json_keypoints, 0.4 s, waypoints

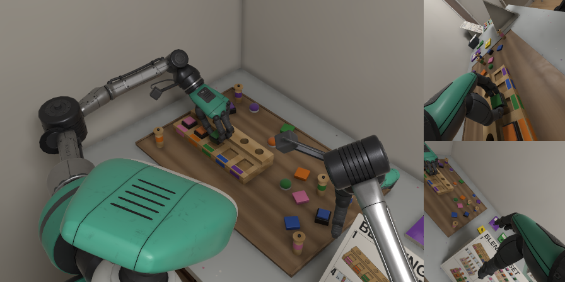R 418 -111 360, 0 -1 -100, 91 42 0, 96, tips 15 -12 123, 21 106 124, 4 106 125, -13 107 122, -28 104 102. L 517 420 73, 15 -11 -98, -23 96 -14, 30, tips 16 -25 124, 24 -69 125, 7 -71 125, -11 -43 56, -22 -42 51. Base. Camera -60 -443 1009, 40 61 -68, 83 -56 -2
{"right": {"points": [417.5, -110.6, 480.3, 364.9, -135.5, 360.4, 470.5, -87.3, 360.2], "thumb": [14.9, -12.0, 123.1], "index": [21.1, 105.6, 124.2], "middle": [3.9, 106.3, 125.3], "ring": [-12.5, 106.7, 121.6], "little": [-28.1, 104.4, 102.2]}, "left": {"points": [499.3, 433.4, 191.0, 511.8, 444.2, 69.6, 523.0, 396.4, 76.6], "thumb": [15.9, -25.4, 124.0], "index": [23.7, -69.4, 125.3], "middle": [6.6, -70.6, 125.0], "ring": [-10.5, -43.3, 55.7], "little": [-21.9, -41.8, 50.7]}, "base": [0.0, 0.0, 0.000]}

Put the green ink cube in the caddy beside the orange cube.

{"right": {"points": [418.0, -111.3, 480.1, 365.4, -136.3, 360.2, 470.9, -88.0, 360.0]}, "left": {"points": [497.3, 437.0, 187.3, 511.8, 440.2, 66.9, 519.6, 407.0, 72.0], "thumb": [16.6, -37.2, 121.0], "index": [23.0, -63.6, 124.2], "middle": [6.3, -64.0, 123.0], "ring": [-10.8, -43.7, 55.4], "little": [-21.2, -41.0, 51.3]}}
